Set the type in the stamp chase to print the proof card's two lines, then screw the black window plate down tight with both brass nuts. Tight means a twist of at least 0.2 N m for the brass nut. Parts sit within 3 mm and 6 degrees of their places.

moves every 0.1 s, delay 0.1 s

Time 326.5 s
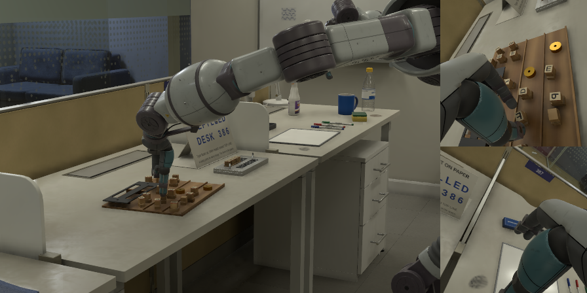C511 R581559894499600500419499559119t521486652i530630654m506630655e699557914 L459620719500600500514500401013t521466654i523418655m509446593e543522633

L500509499
L500504500
L500502500
hold
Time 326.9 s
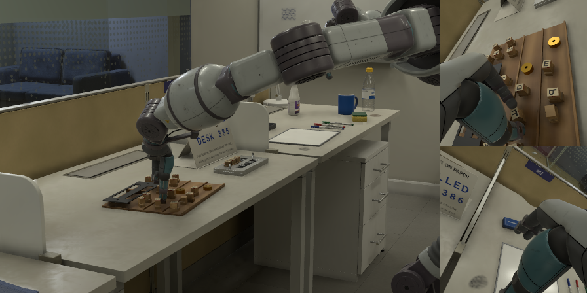C511 R581559894499600500419499559119t521486652i530630654m506630655e699557914 L460624718500600500514500401013t521466654i523418655m509446593e543523634

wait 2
Lt500495500i500504500
Lt500493500i501506500
Li501506500
Lt500494500i501506500
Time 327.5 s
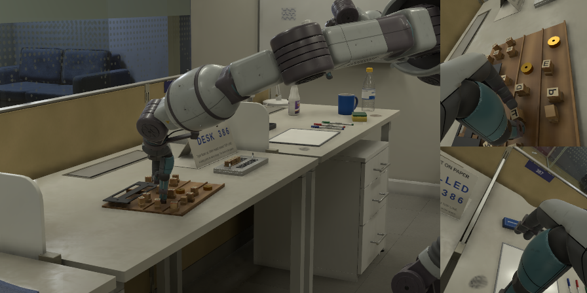C511 R581559894499600500419499559119t521486652i530630654m506630655e699557914 L460624719500600500514500401006t521461654i523423655m509446593e543523634

Lt500499500i500501500
Lt501494498i501506498m500500499
L500500500t501489496i502511496m500500496
Lt501485495i502514495
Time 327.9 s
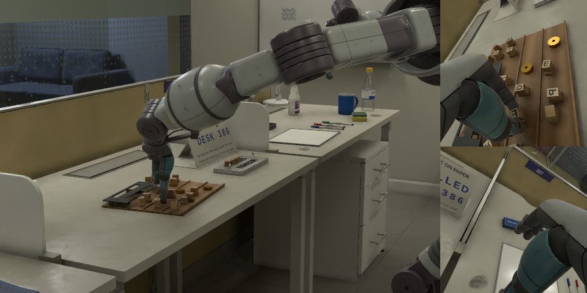C511 R581559894499600500419499559119t521486652i530630654m506630655e699557914 L460624719500600500514500401003t521459654i524425655m509446592e543523634

Lm500500496
Lm500500496
Lt502486496m500500496
Lm500500496
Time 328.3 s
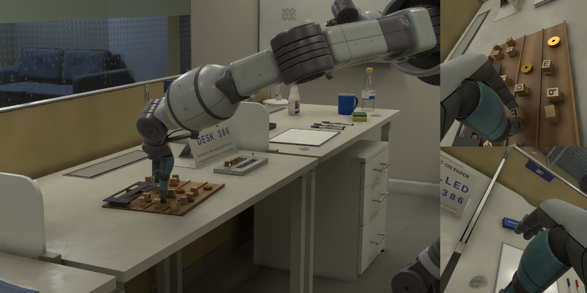C511 R581559894499600500419499559119t521486652i530630654m506630655e699557914 L460624719500600500514500401002t521458653i524425655m509446587e543523634

hold
L500499500m500500496
L500496500
L500491500m500500496
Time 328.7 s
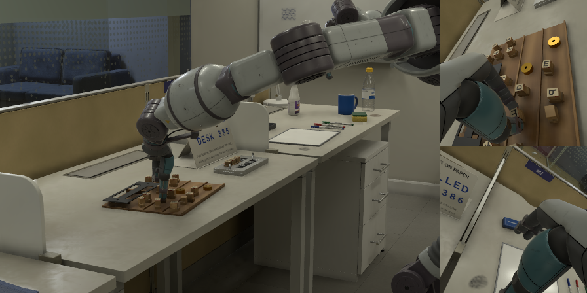C511 R581559894499600500419499559119t521486652i530630654m506630655e699557914 L460624719500600500514500401002t521458653i524425655m509445582e543523634

L501484502
L502476505m500499498
L507473515500498499500
L514478531500495499500
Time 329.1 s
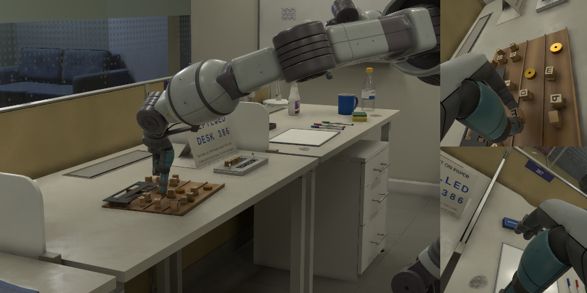C511 R581559894499600500419499559119t521486652i530630654m506630655e699557914 L460616720500600500514500401003t521458653i524425655m509445579e545521632

L522486546498492499500
L526492555497488500500
L528494560497485500500
L528496560498483500500e486501515
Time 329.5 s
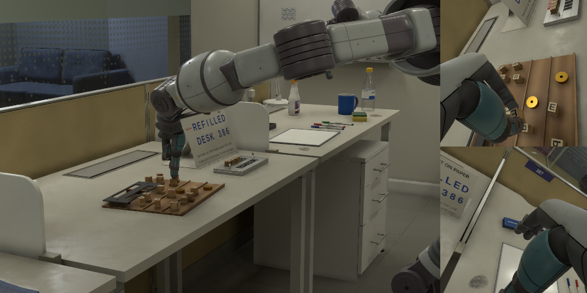C511 R581559894499600500419499559119t521486652i530630654m506630655e699557914 L469611739501600496527496404003t521458653i524425655m509445579e542521634

L528497560498483500500e482501520
L528498560498484501500e479503525
L529498561497484501500e475505532
L530497563497483501500
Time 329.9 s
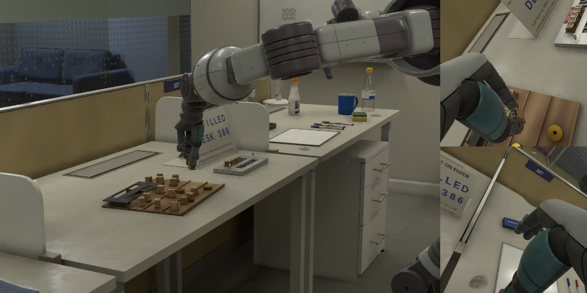C511 R581559894499600500419499559119t521486652i530630654m506630655e699557914 L480610763502600493548493413003t521458653i524425655m509445579e534522645

L530497564497482501500
L531498565497482502500
L531498565496482502500e468512565
L531498565496482502500e470511571
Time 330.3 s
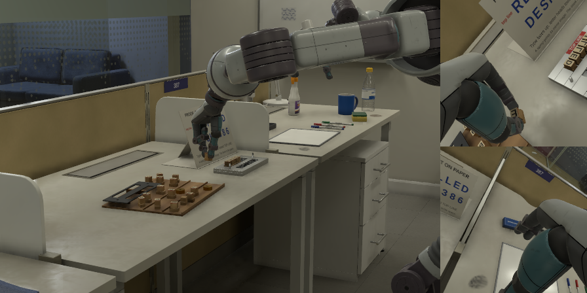C511 R581559894499600500419499559119t521486652i530630654m506630655e699557914 L493609788503599489568490428003t521458653i524425655m509445579e521527666

L531498565496482502500e473510578
L531499565496483502500e478511584
L531499564496483502500e483510586
L529501561496485502500e490510584
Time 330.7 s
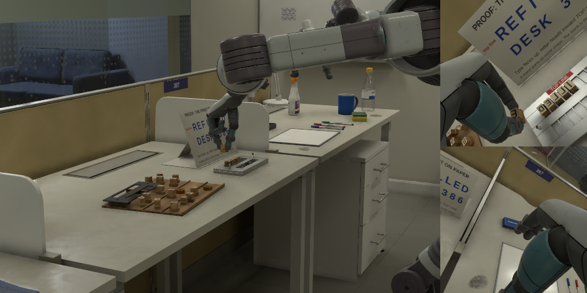C511 R581559894499600500419499559119t521486652i530630654m506630655e699557914 L505608814504599485584488447003t521458653i524425655m509445579e512531698

L527506554496488502500e496511577
L521512542497492501500e501512559
L515517528498496501500e503512539
L507516514
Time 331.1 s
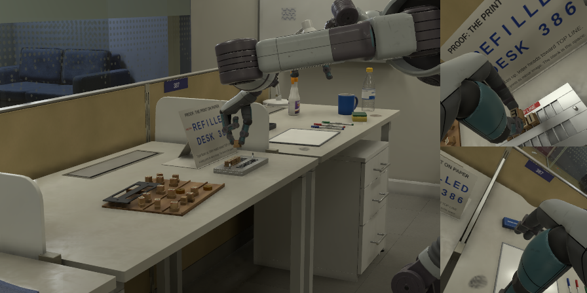C511 R581559894499600500419499559119t521486652i530630654m506630655e699557914 L515611834505598481591488461003t521458653i524425655m509445579e511536723

L502514504
L500508500
Lt503486496
hold
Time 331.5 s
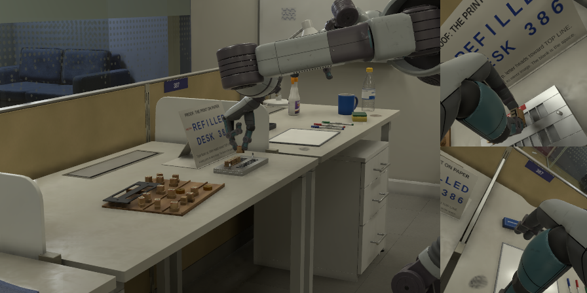C511 R581559894499600500419499559119t521486652i530630654m506630655e699557914 L516616836504598480592488462003t521458653i524425655m509445579e512538725

hold
hold
L499501499500499501500
L499503499500497502500
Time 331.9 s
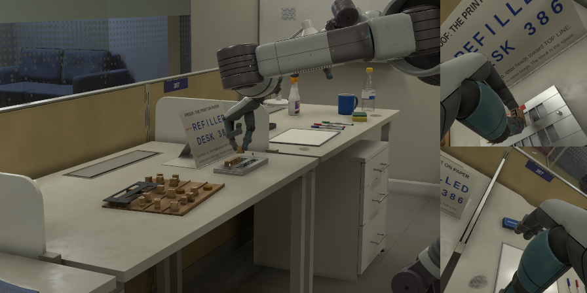C511 R581559894499600500419499559119t521486652i530630654m506630655e699557914 L515616836504598481592489462003t522458653i524425655m509445579e512538725

L499505499500497502500
L500506500500499502500
L500506499
L501506499
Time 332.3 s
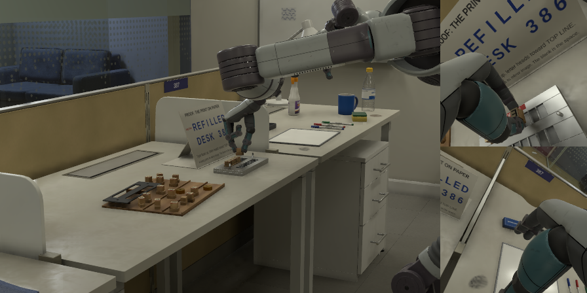C511 R581559894499600500419499559119t521486652i530630654m506630655e699557914 L515618836502598481593491464003t522458653i524425655m509445579e512539726

L500506499
L500506499
L500506499
L500506499
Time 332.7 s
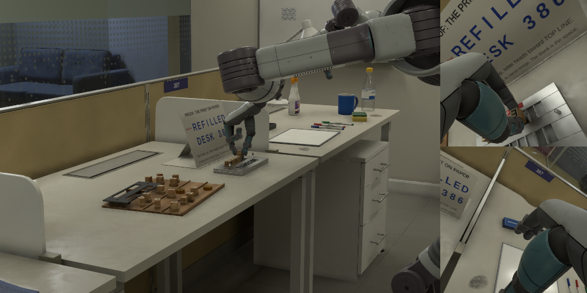C511 R581559894499600500419499559119t521486652i530630654m506630655e699557914 L515620835502598481593491464003t522458653i524425655m509445579e512541725

L500505501
L499503503
L499501502503500500500
L500501499508500501500e499501486
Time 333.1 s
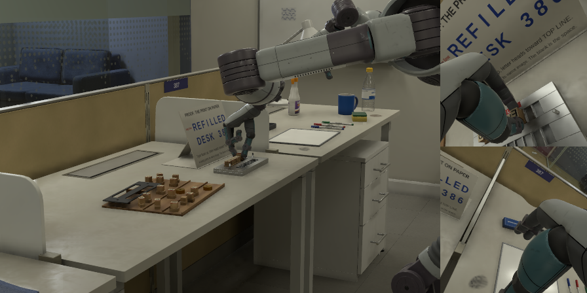C511 R581559894499600500419499559119t521486652i530630654m506630655e699557914 L515621836502598482593492464003t522458653i524425655m509445579e513542725

L501502495511500501500
L500503494511500500500
L500503496509500499500
L500503498
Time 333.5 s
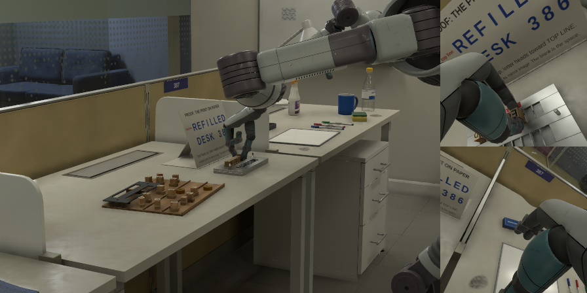C511 R581559894499600500419499559119t521486652i530630654m506630655e699557914 L515622835501600496593497463003t522458653i524425655m509445579e513543717

L500502499503500499500
L500501500
hold
hold
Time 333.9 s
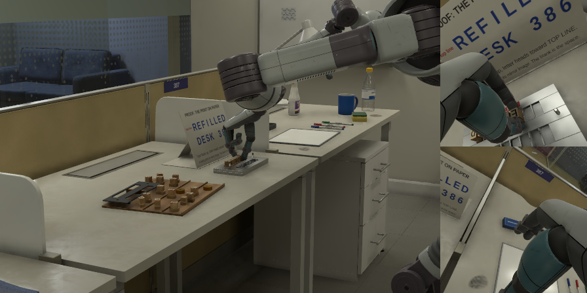C511 R581559894499600500419499559119t521486652i530630654m506630655e699557914 L515623835502600498593497463003t522458653i524425655m509445579e513544715

Lt501493498i501507498
Lt499500500i500501500
Lt500501500i500499500
hold
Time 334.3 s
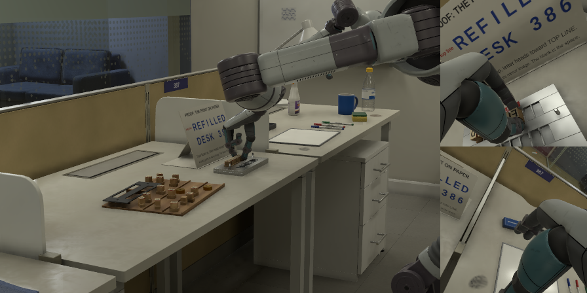C511 R581559894499600500419499559119t521486652i530630654m506630655e699557914 L515623835502600498593497463005t521460653i524424655m509445579e513544715

Lt501501500i500499500
hold
Lt500505500i499495500m500500501
Lt500506500i499493500m500500502
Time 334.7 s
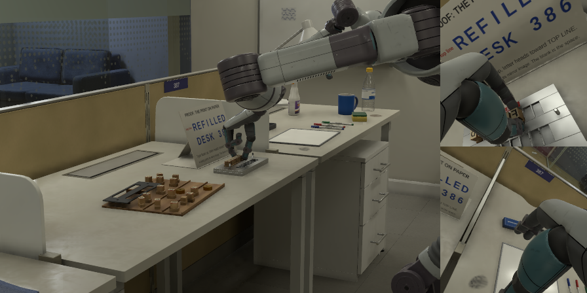C511 R581559894499600500419499559119t521486652i530630654m506630655e699557914 L515623835502600498593497463008t522461653i523422655m509445579e513544715

Li499495500m500501509
Lm500501506
Lm500503506
Lm500502505
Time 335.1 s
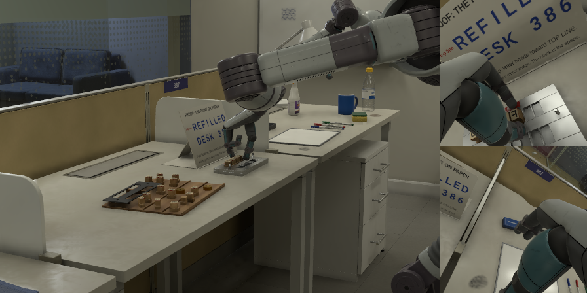C511 R581559894499600500419499559119t521486652i530630654m506630655e699557914 L515623835502600498593497463014t521466653i523417655m509446586e513544715

hold
hold
Lm500499502
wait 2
L501494500m499499501
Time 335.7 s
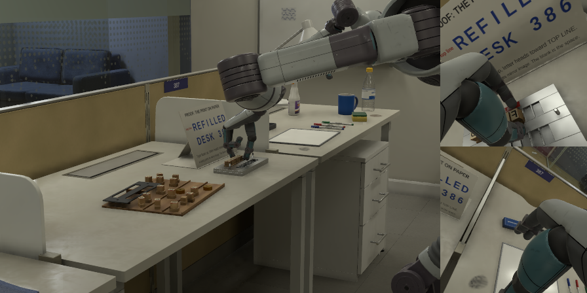C511 R581559894499600500419499559119t521486652i530630654m506630655e699557914 L515623835502600498593497463014t521466653i523417655m509447592e513544715

L500487499m499499501
L499478496e497486495
L497475490m500499501
L491478475499499500500
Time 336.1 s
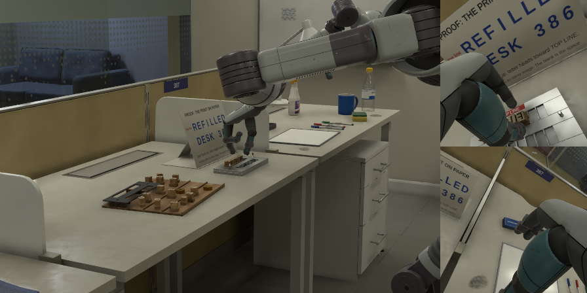C511 R581559894499600500419499559119t521486652i530630654m506630655e699557914 L515615833502600498593498463014t521466653i523417655m508446592e512540712

L486486459499498500500
L481493445500497500500e504488443
L479497437500497500500e508487436
L478499434500497500500e513488434
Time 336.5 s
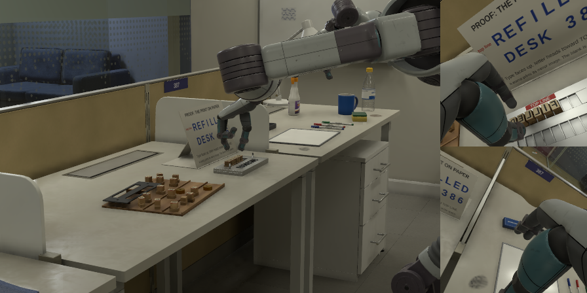C511 R580559894499600500419499559119t521486652i530630654m506630655e699557914 L508611813502600498594498466015t521466653i523417655m508446593e514535692

L479500434500497500500e517489434
L479500434500497500500e521488436
L478501434500496500500e524487438
L478500434500496501500e527485440
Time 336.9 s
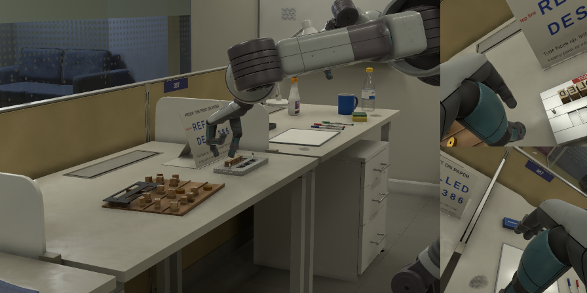C511 R581559894499600500419499559119t521486652i530630654m506630655e699557914 L499611786501600499596498471015t521466653i523417655m508446593e522531665

L478500434500496500500
L478500434500497500500
L478500433500497500500
L478500433500497501500
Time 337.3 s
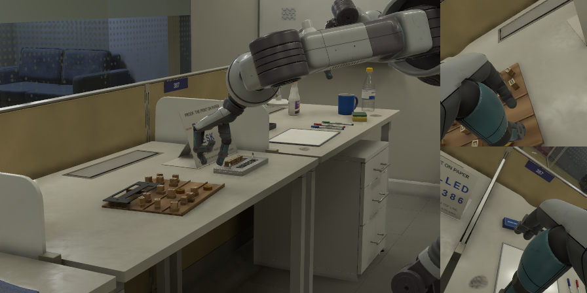C511 R581559894499600500419499559119t521486652i530630654m506630655e699557914 L491612759501600499597499475015t521466653i523417655m508446593e535525643

L478500434500496501500
L478501434500496500500
L478501434500496500500
L478500434500497500500
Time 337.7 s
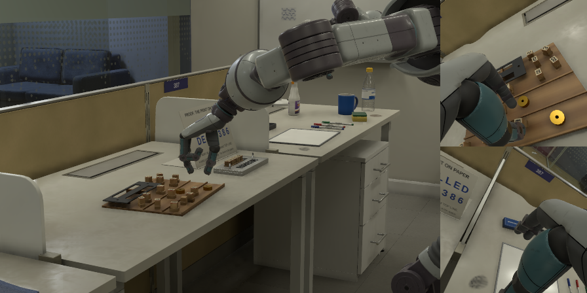C511 R581559894499600500419499559119t521486652i530630654m506630655e699557914 L482612733500600499598499480015t521466653i523417655m508446593e551519626

L479500434500497500500
Re500499500 L480502437500497500500e532489476
L481504442500497501500
L484508453
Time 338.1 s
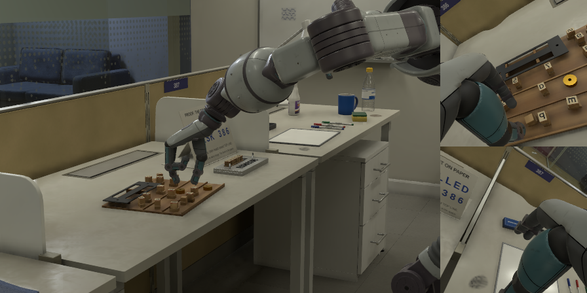C511 R581559894499600500419499559119t521486652i530630654m506630655e699557914 L474612707500600500599500484015t521466653i523417655m508446593e563514616

L488512463500499500500
L493513479
L497511490
L499507498
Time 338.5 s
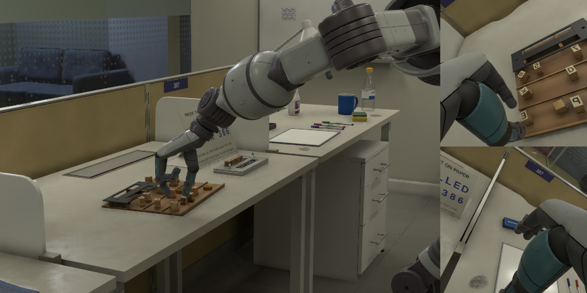C511 R581559894499600500419499559119t521486652i530630654m506630655e699557914 L470617697500600500599500485015t521466653i523417655m508446593e566513615

hold
hold
hold
L498503503
L497507506500499500500
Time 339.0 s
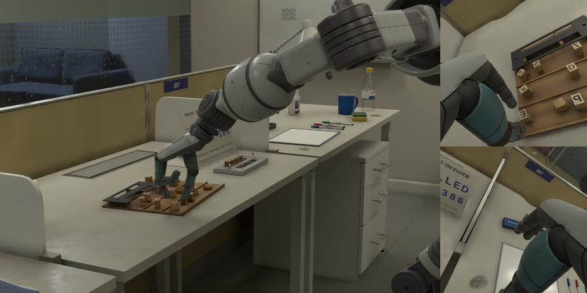C511 R581559894499600500419499559119t521486652i530630654m506630655e699557914 L470618697500600500599500485015t521466653i523417655m508446593e565513615

L497511505
L499513502
L500512500
L500509500
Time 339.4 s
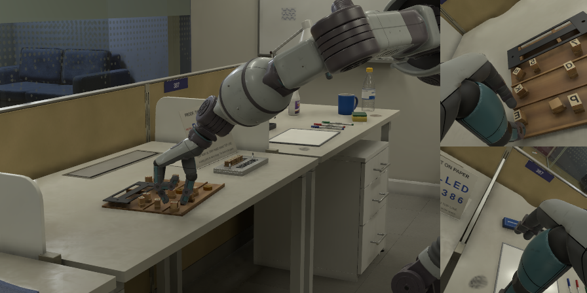C511 R580559894499600500419499559119t521486652i530630654m506630655e699557914 L469623698500600500599500486015t521466653i523417655m508446593e563514617

hold
hold
L500500500
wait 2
Lt500496500i501504500
Lt500495500i501505500
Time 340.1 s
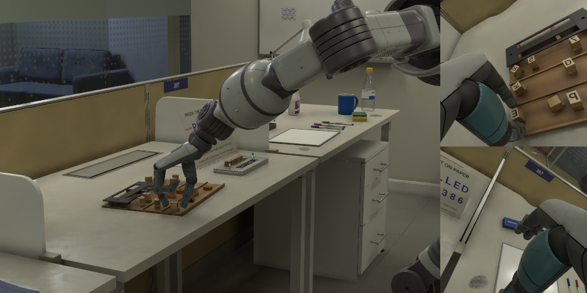C511 R581559894499600500419499559119t521486652i530630654m506630655e699557914 L469624698500600500599500486015t521466653i523417655m508446593e562515617

Lt500495500i501506500
Lt500495500i500505500
Lt500495500i500505500
Lt500495500i501505500
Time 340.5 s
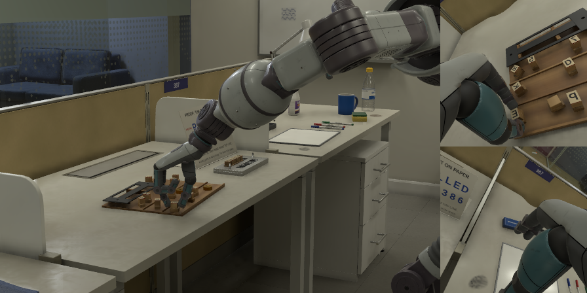C511 R581559894499600500419499559119t521486652i530630654m506630655e699557914 L469624698500600500599500486005t522460653i524424655m508446593e562515617

Lt500497499i501504499
Lt500492497i501508497m500500497
Lt501487495i502513495m500501496
Lt501486496i502513496
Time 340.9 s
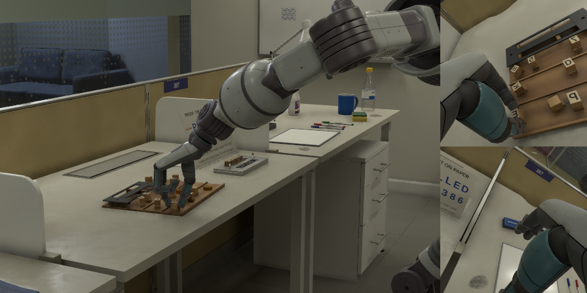C511 R581559894499600500419499559119t521486652i530630654m506630655e699557914 L469624698500600500599500486003t521459653i524425655m508445592e562515617

Li502514496m500500496
Lm500500496
Lt502487496m500500496
Lm500500496
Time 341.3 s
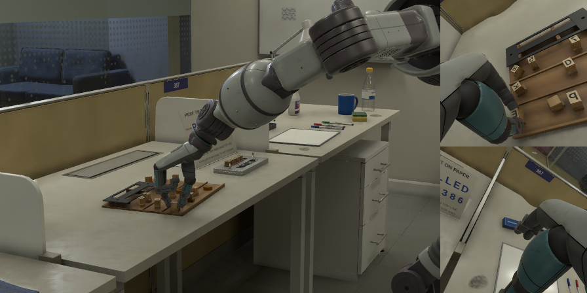C511 R581559894499600500419499559119t521486652i530630654m506630655e699557914 L469624698500600500599500486002t521459653i524426655m508446587e562515617

L500499500
Lm500500496
L500496500
L500491500m500500497
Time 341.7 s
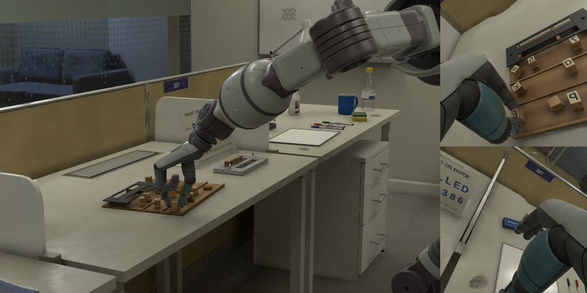C511 R581559894499600500419499559119t521486652i530630654m506630655e699557914 L469624698500600500599500486002t521459653i524426655m509446582e562515617

L501483502m500499497
L502475506
L506473519500501500500
L512478536
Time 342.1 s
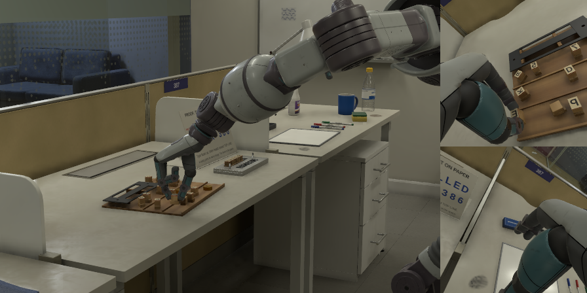C511 R581559894499600500419499559119t521486652i530630654m506630655e699557914 L470616700500600500599500486003t521459653i524426655m509445579e564513616

L518487553498502499500
L520493563497503499500
L522497568497504499500
L523498570497504499500
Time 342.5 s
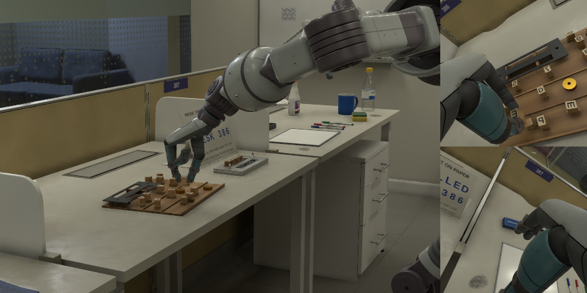C511 R581559894499600500419499559119t521486652i530630654m506630655e699557914 L477611721500600498598499482003t521459653i524426655m509445579e554517623

L524498570497504499500e458515539
L523498570497504499500
L522497570497504499500
L524499571497504499500
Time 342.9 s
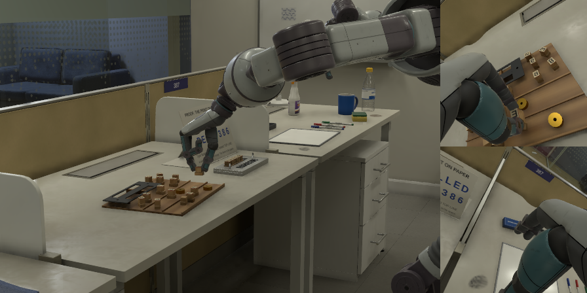C511 R581559894499600501419499559119t521486652i530630654m506630655e699557914 L486610749501600494597497477003t521459653i524426655m509445579e537523640

L524498569497504499500e461513558
L524498569497504499500e463512562
L523497569497504499500e466510566
L524498570497504499500e470512569
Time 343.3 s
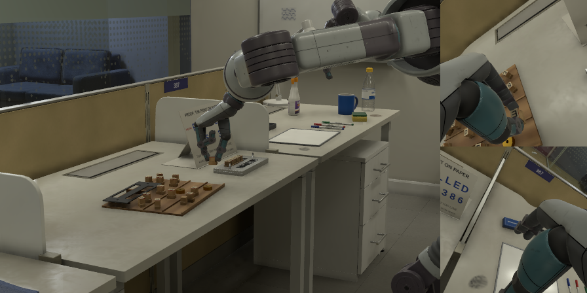C511 R581559894499600501419499559119t521486652i530630654m506630655e699557914 L496609777502599489596495472003t521459653i524426655m509445579e522529665

L523497570497504499500e474510571
L524499569497504498500e479510572
L523498569497504499500e483507573
L523498569498504499500e488506573
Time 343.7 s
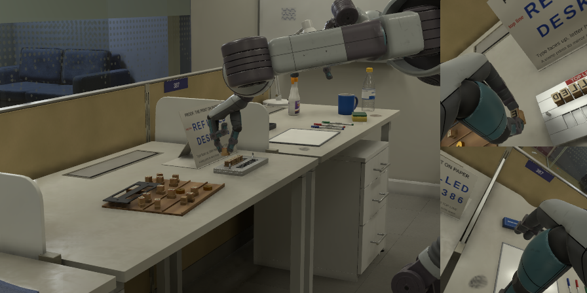C511 R581559894499600500419499559119t521486652i530630654m506630655e699557914 L505608805503599485594492467003t521459653i524426655m509445579e513532694

L523500567498503499500e493507572
L522502564498503499500e498507568
L519507555t503487496m500499500e502508559
L514513541499502500500
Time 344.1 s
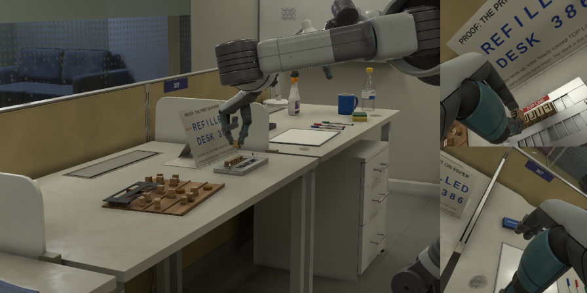C511 R581559894499600500419499559119t521486652i530630654m506630655e699557914 L514609831504598481592489463003t521459653i524426655m509445579e511535722

L509517524500501500500
L504516510
L501511502
L499505499
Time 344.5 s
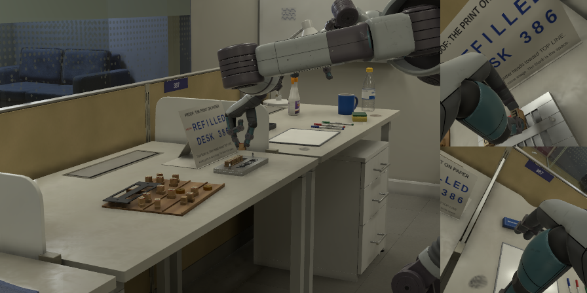C511 R581559894499600500419499559119t521486652i530630654m506630655e699557914 L517615840504598480592488462003t522459653i524426655m509444579e513539729

hold
hold
hold
hold
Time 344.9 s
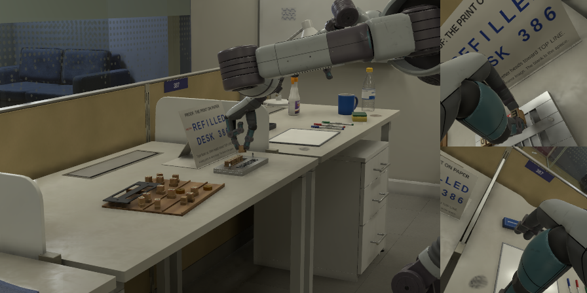C511 R581559894499600500419499559119t521486652i530630654m506630655e700557914 L517615840504598481592489462003t522459653i524426655m509444579e513539729

L500501499501500502500
L501503499502501504500
L501505499
L500506499
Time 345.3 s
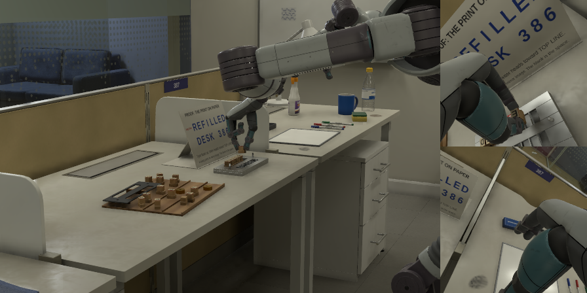C511 R581559894499600500419499559119t521486652i530630654m506630655e700557914 L517616840500598482592493461003t522459653i524426655m509444579e513540728

L499506500500500501500
L500507499
L501506500
L500506499e500500501
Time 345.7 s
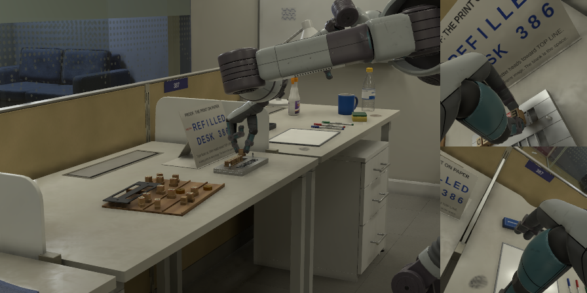C511 R581559894499600500419499559119t521486652i530630654m506630655e699557914 L517619840500598482592493461003t522459653i524426655m509444579e513542728

L500505500
L500505500
L500504501
L499502502501500500500
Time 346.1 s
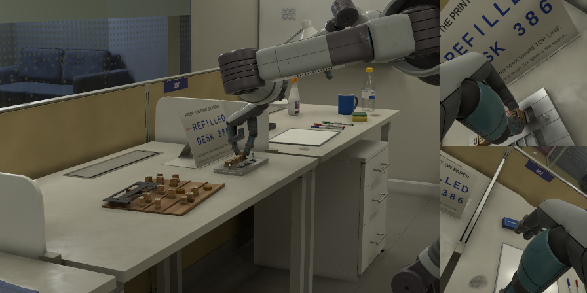C511 R581559894499600500419499559119t521486652i530630654m506630655e699557914 L517621840500598482592493461003t522459653i524426655m509444579e513542729

L499501500505500501500
L500502497510500501500
L500503495512500501500
L500503495510500500500
